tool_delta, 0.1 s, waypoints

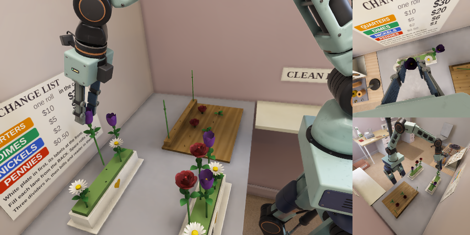R -267 281 490, -39 91 13, 32 0 95, 33. Base. Camera 615, -4 54 84, 100 8 0

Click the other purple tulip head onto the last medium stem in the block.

R485487541501501498480 B501500500
